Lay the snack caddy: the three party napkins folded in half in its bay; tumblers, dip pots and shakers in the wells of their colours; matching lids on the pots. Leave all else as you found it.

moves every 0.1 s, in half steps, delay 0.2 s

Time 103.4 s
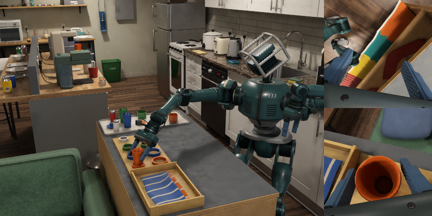C519 R463689618451571449428500569076e524644712 L644666626488599499425491435080e723623635

hold
hold
R503488505
R508476510
R513462515
R516454522
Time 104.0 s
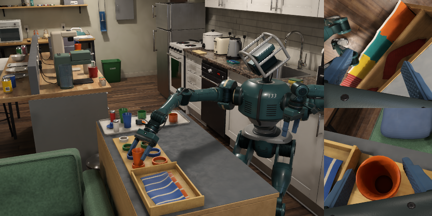C519 R463688618451571449428500569078e523643713 L644666626488599499425491435080e723623635

R516446534500502500500e487456544
R515448546500504500500
R508462563500508500500
R499480577500510498500
R493490586500510498500
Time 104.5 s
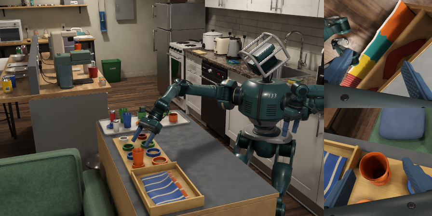C519 R467675628450570450429500570078e520633724 L644666626488599499425491435080e723622635

R490492590500512500500
R490494592500514500500
R490494592502512498500
R490494592502512498500
R490494590500512500500
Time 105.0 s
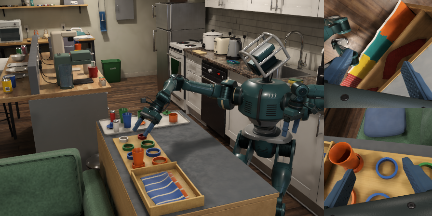C519 R466672649445570455437500577078e515632746 L644666626488599499425491435080e724623635

R490494590500514500500e502518572
R488494591500514498500
R486496591500512498500
R484500591502512498500
R478502587502512500500
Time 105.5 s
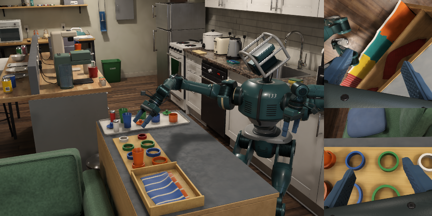C519 R463669676440570462447500585078e515637767 L644666626488599499425491435080e724623635

R474502587500512500500
R472504586500512500500
R470506586500512500500
R470506586500512498500
R472504586502512500500
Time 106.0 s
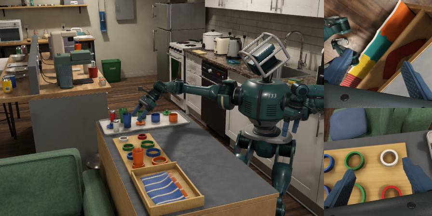C519 R458669698436570468456500590078e518649783 L644666626488599499425491435080e723623635

R472506586502512500500
R472506586500512500500e519544526
R470506586500514500500e520542524
R470506586500512500500e518536520
R472506586500512500500e519534518
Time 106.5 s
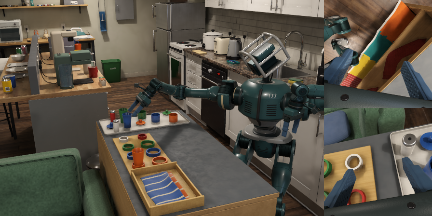C519 R449671724433570476467500594078e523661793 L644666626488599499425491435080e724623635

R473504584500512500500
R477504575500510500500
R481504562500508500500
R485502546502508500500
R490502531502506500500
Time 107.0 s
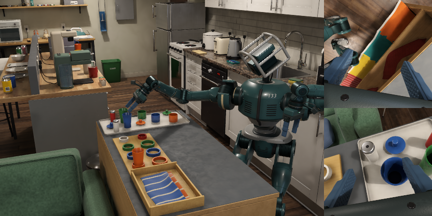C519 R442672747431570483477501597078e528670798 L644666626488599499425491435080e723623635

R495502515
hold
hold
hold
hold
R498504500
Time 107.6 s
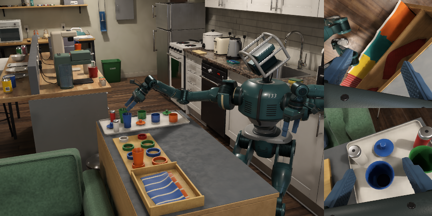C519 R440673752430571486480500598078e530671799 L644666626488599499425491435080e723623635

R496512499
R495520497
R493526496
R491532496e502510498
R489536496500500500497
R489538496
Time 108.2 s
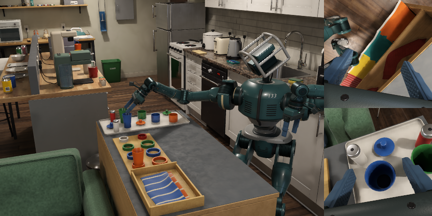C519 R439676752431571486480500598078e530671800 L644666626488599499425491435080e723623635

R491538496
R492534498
R494528499
R496522499
R496514499
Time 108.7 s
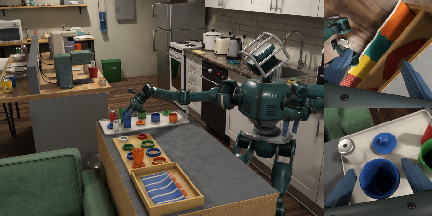C519 R436687751431571486480500598075e531673800 L644666626488599499425491435080e723623635

R498508500
hold
hold
hold
R500500500500500500494
